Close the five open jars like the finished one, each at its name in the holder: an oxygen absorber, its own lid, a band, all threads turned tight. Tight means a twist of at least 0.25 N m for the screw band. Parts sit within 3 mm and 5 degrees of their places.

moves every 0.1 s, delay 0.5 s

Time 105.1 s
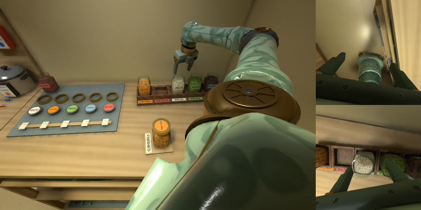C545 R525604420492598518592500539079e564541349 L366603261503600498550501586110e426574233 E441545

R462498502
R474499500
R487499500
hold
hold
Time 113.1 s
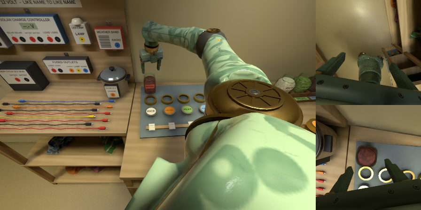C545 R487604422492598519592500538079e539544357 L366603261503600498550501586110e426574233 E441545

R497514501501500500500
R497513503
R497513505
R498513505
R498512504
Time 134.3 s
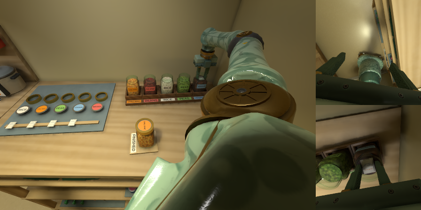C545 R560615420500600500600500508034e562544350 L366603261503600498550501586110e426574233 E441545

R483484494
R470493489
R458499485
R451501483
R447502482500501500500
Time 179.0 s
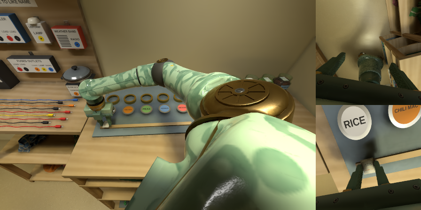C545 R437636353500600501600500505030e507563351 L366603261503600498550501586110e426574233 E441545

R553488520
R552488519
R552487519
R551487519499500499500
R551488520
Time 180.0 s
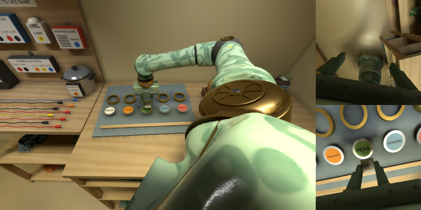C545 R490622374500600500600500506030e556546352 L366603261503600498550501586110e426574233 E441545

R551488519e523490484
R551487520
R551487520
R551488520
R550488520499499500500
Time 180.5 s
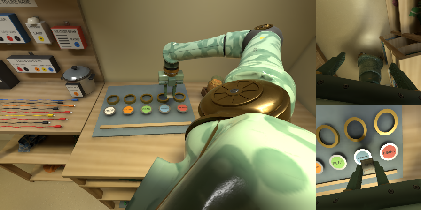C545 R517616386499600500600501507030e572537344 L366603261503600498550501586110e426574233 E441545

R551487520
R551488520
R552490520
R551493521e498507502
R549497520
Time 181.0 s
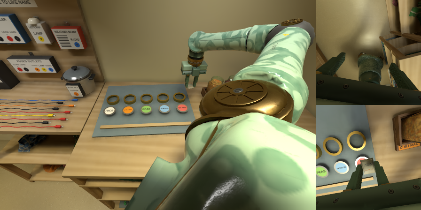C545 R545609397500600499600501508030e580533337 L366603261503600498550501586110e426574233 E441545

R539499516
R529499511
R515499506
hold
hold
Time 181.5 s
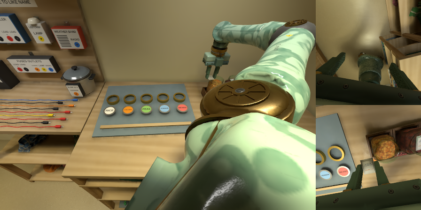C545 R573605408499600499600501508030e580535338 L366603261503600498550501586110e426574233 E441545

hold
R500506500
R501513500
R500516500501501500500
R500516500
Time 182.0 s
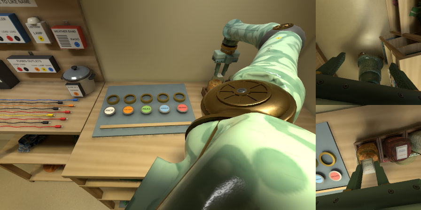C545 R580604411500600499600500508030e578536340 L366603261503600498550501586110e426574233 E441545

R501516499500500500500
R501514499
R500508500
hold
R500500499
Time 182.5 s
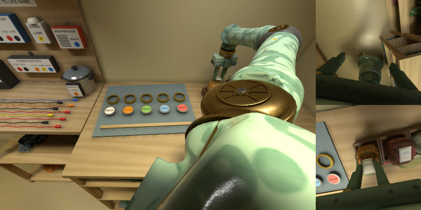C545 R581611411500600500600500507030e577538341 L366603261503600498550501586110e426574233 E441545

hold
hold
R500500499
R501500498
hold
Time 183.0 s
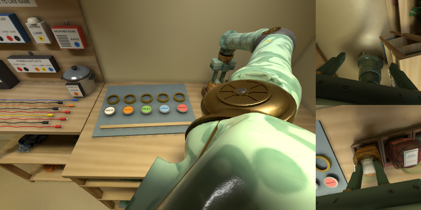C545 R581615411500600500600500507030e576539342 L366603261503600498550501586110e426574233 E441545

R500500499500500500504
hold
hold
hold
R500497499
R500488499
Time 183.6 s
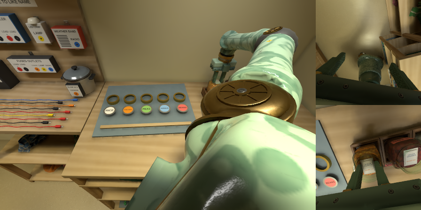C545 R581615411500600500600500507030e576539341 L366603261503600498550501586110e426574233 E441545

R500479500
R500475500
R497475499500500500540
R485485495500500500540
R472495491500501500540
R459501488500501500519
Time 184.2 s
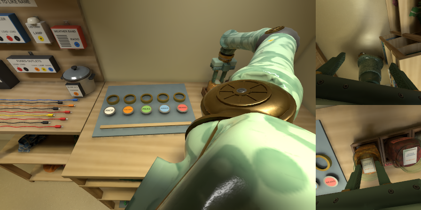C545 R581612410500600500600500507034e577537340 L366603261503600498550501586110e426574233 E441545

R451504487500501500500e503500497
R448507486e499502501
R448508486500501501500
R448510485
R448512486
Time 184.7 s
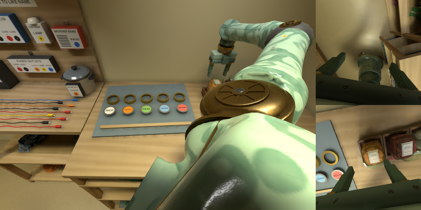C545 R572604408500600500600500507082e580533337 L366603261503600498550501586110e426574233 E441545

R449513486
R449513486
R449514486
R450513486
R450513486
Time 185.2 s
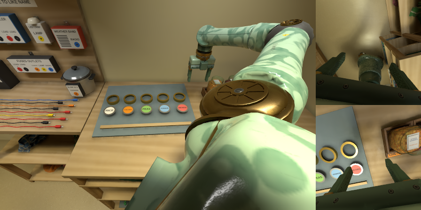C545 R544609401500600500600500505082e577535340 L366603261503600498550501586110e426574233 E441545

R449513486501500500500
R449514486
R449514487
R449513487
R449513487
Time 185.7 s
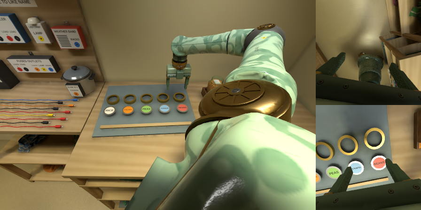C545 R517616393500600500600500505082e567540348 L366603261503600498550501586110e426574233 E441545

R449513486e460514509
R449513486
R450512487
R452513487
R460510489
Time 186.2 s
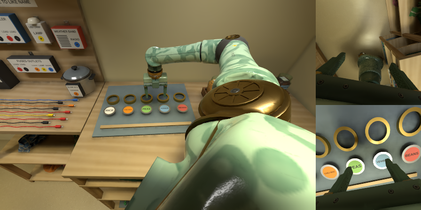C545 R489624386500600500600500505082e549550354 L366603261503600498550501586110e426574233 E441545

R472507492
R487503496
hold
R500499500
hold
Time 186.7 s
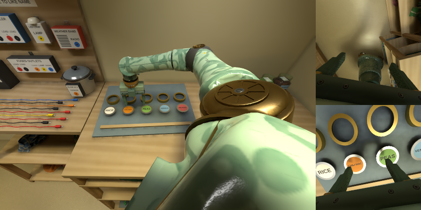C545 R462631378500600499600500505082e526557356 L366603261503600498550501586110e426574233 E441545

R500501500
R500507501
R499513503
R499516503501499500500
R500514501
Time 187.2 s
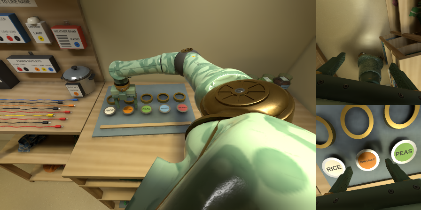C545 R457633377500600500600500505082e523558355 L366603261503600498550501586110e426574233 E441545

R501507499500500500500
hold
R500500500
R500500500500500500481
hold
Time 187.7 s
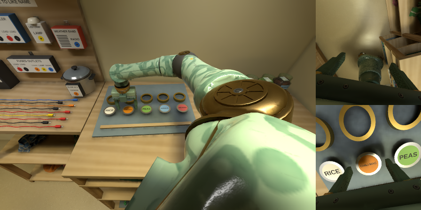C545 R456638378500600500600500506082e521561354 L366603261503600498550501586110e426574233 E441545

hold
hold
hold
hold
R502490500
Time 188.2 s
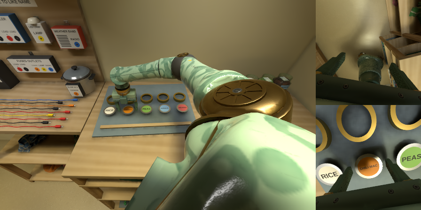C545 R456640378500600500600500505066e521562354 L366603261503600498550501586110e426574233 E441545

R506482501
R519480505
R533483508
R544485511
R549486512
R550485512
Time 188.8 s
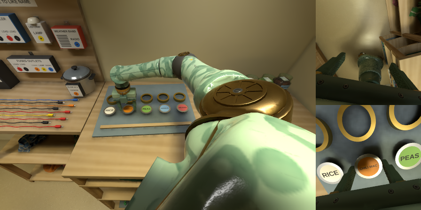C545 R458636378500600500600500505066e523560355 L366603261503600498550501586110e426574233 E441545

R551485512
R551485512499499500500
R551485513
R551485513
R550485512
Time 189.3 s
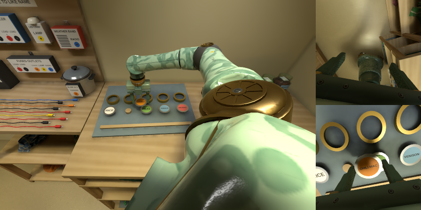C545 R480628384500600501600500506066e543552355 L366603261503600498550501586110e426574233 E441545

R550485512
R551485513
R551485513
R550485513
R550485512500499500500
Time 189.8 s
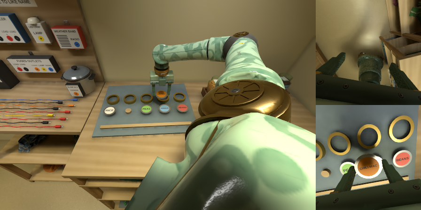C545 R507620392499600500600501507066e563543350 L366603261503600498550501586110e426574233 E441545

R551485512e517493487
R551485513e514496489
R551486513e511497491
R551489513
R551493513
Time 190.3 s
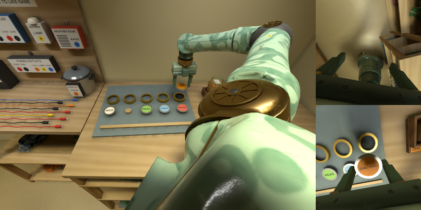C545 R534612399499600501600501507066e575535342 L366603261503600498550501586110e426574233 E441545

R551496513499500500500
R550498513
R540499511
R528499507501499499500
R514499503
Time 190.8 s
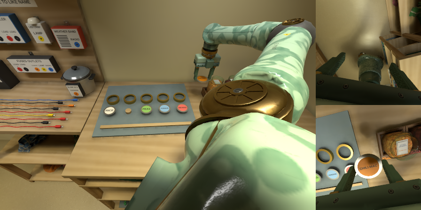C545 R562606406499600501600500508066e580533338 L366603261503600498550501586110e426574233 E441545

R505499501
hold
hold
hold
R500505500500502500500
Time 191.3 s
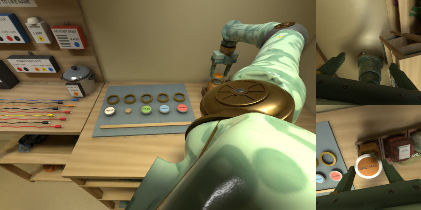C545 R580605411500600500600500509066e578536339 L366603261503600498550501586110e426574233 E441545

R501510499499503500500
R500512499
R500510500
R500506500
hold
R500501499
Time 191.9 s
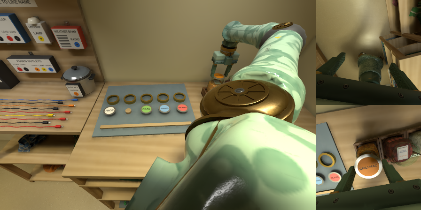C545 R581607411500600500600500506066e577536340 L366603261503600498550501586110e426574233 E441545

R500501499500500500500
hold
hold
R500501500500500501511
hold
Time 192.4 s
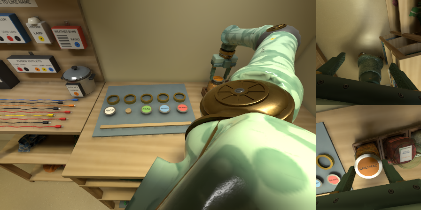C545 R581610411500600500600500506066e577537341 L366603261503600498550501586110e426574233 E441545

hold
hold
R500499499
hold
hold
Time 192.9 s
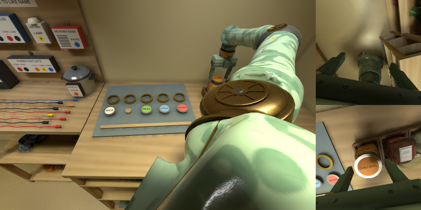C545 R581610411500600500600500506077e577537341 L366603261503600498550501586110e426574233 E441545

R499491499
R495484498500500500505
R482487495
R468494492
R456498490
R450501488e502499498
R448503487500500500500
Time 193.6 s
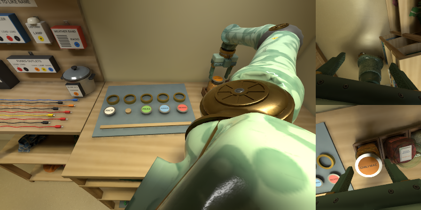C545 R580607411500600500600500506082e578536340 L366603261503600498550501586110e426574233 E441545

R448505487
R448508487500500500500
R448509488
R448510488
R449511488500500500500
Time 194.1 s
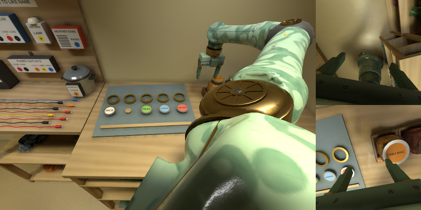C545 R557606405500600500600500506082e579534339 L366603261503600498550501586110e426574233 E441545

R449511488
R448511488
R448510488
R448510488
R448511488
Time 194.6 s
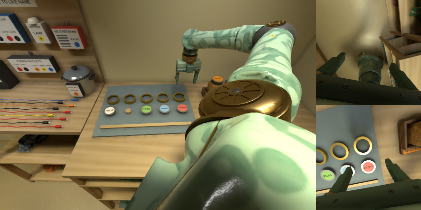C545 R529611399501600500600499506082e572537344 L366603261503600498550501586110e426574233 E441545

R449511488
R449510488501500500500
R448510488e462513509
R448511488
R449510488
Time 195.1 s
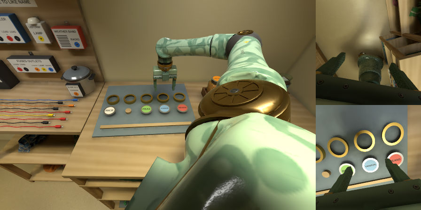C545 R500618392500600499600500506082e557545352 L366603261503600498550501586110e426574233 E441545

R449511488
R448510488
R448510488501500501500
R448510488
R448511488
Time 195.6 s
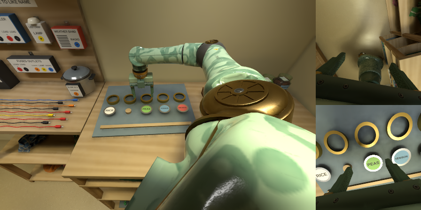C545 R472624386501600499600499505082e536553356 L366603261503600498550501586110e426574233 E441545

R451510488
R461508491
R472505494
R486502497
R496500499
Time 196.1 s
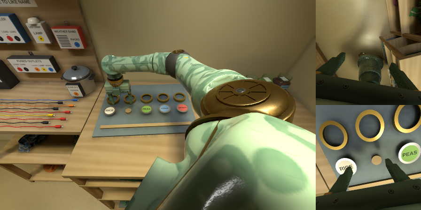C545 R444630379501600499600499505082e510560353 L366603261503600498550501586110e426574233 E441545

hold
hold
hold
hold
R500508501
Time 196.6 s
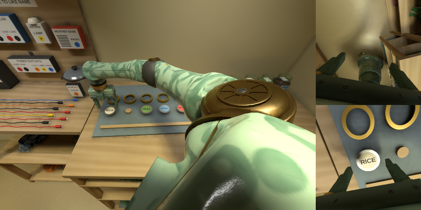C545 R432633376501600500600499505082e496562347 L366603261503600498550501586110e426574233 E441545

R500516501
R500517500
R500513501500500501500
R500508500
hold
hold
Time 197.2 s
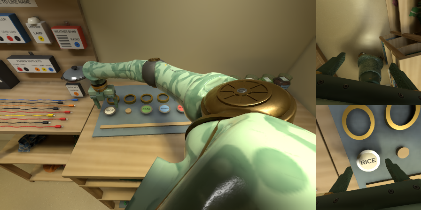C545 R431635376500600500600500505082e495564346 L366603261503600498550501586110e426574233 E441545

R501499500500500500481
hold
hold
hold
hold
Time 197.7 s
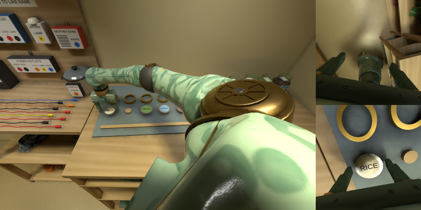C545 R431640377500600500600500505082e494566345 L366603261503600498550501586110e426574233 E441545

hold
R502491500
R506483501
R518482505
R533485509
R544487512
R549488514
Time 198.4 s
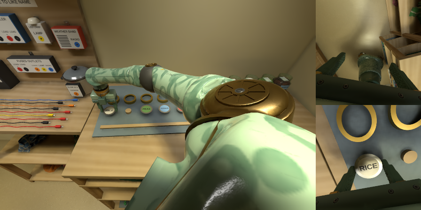C545 R432639377500600500600500505066e495565345 L366603261503600498550501586110e426574233 E441545

R551488514500499499500e547486512
R551488514
R551488514
R552488515499500500500
R551488514
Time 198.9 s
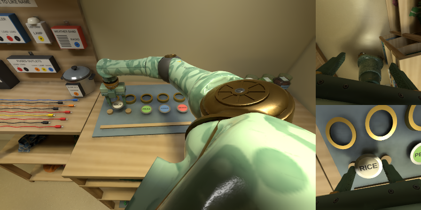C545 R449631382499600500600501505066e514561354 L366603261503600498550501586110e426574233 E441545

R551488514
R551487514
R550488514
R551488514499499499500
R550488514
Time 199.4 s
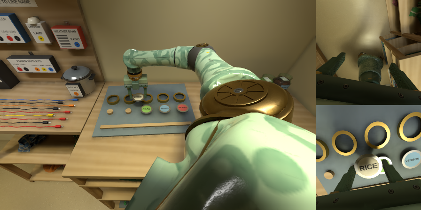C545 R476624390500600500600500506066e539553356 L366603261503600498550501586110e426574233 E441545

R551487515
R550487515500500500500
R551488514
R551488514
R550488514
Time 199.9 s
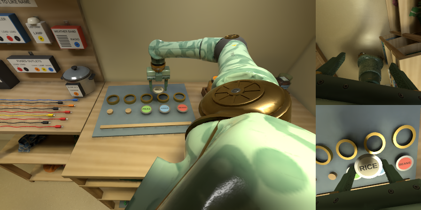C545 R504618398500600500600500507066e557546352 L366603261503600498550501586110e426574233 E441545

R550488514
R550488514500499500500
R550488515
R550490515
R549492514
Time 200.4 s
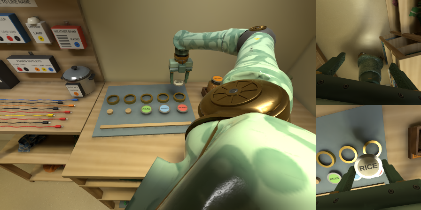C545 R531611406500600500600500508066e568539347 L366603261503600498550501586110e426574233 E441545

R542494512
R532497509500500500500
R517499505
hold
hold
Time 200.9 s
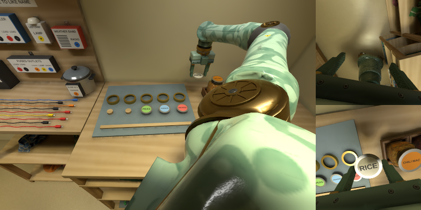C545 R558606414500600500600500509066e572536344 L366603261503600498550501586110e426574233 E441545

hold
hold
R501500500 B497498500
B491495500
B485492500
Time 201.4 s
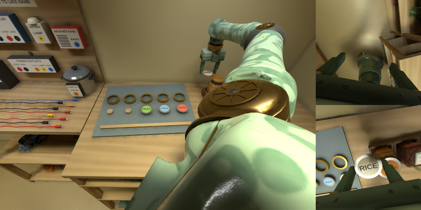C545 R566605417500600500600500509066e570538345 L366603261503600498550501586110e426574233 E441545

B479489499
B474485499
B470483500
B466481500
B463479499
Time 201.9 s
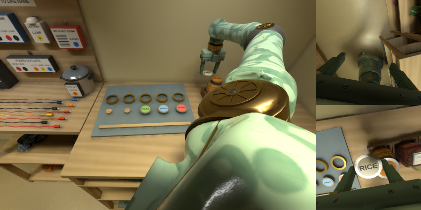C545 R567605417500600500600500509066e571538345 L366603261503600498550501586110e426574233 E441545

B461478499
B460477499
B460477499
B461478499
B463480499
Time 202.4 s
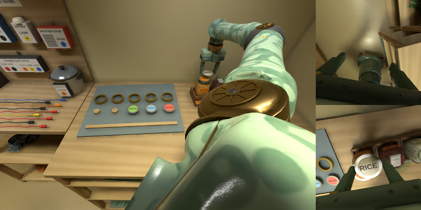C545 R567605417500600500600500509066e570538345 L366603261503600498550501586110e426574233 E441545

B466481500
B469483500
B474485500
B479488499
B485491499
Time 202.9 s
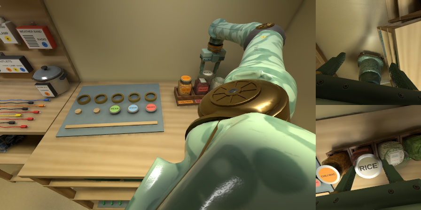C545 R566605417500600500600500509066e570538345 L366603261502600498550501586110e425574233 E441545

B491495500
hold
hold
hold
hold
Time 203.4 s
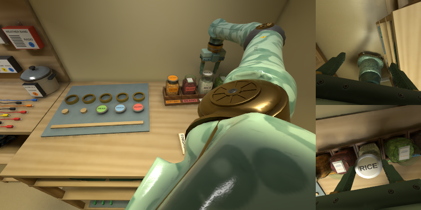C545 R566605417500600500600500509066e570538345 L366603261502600498550501586110e425574233 E441545

hold
R500504499
R499509499499499500500
R499512499
R500511499
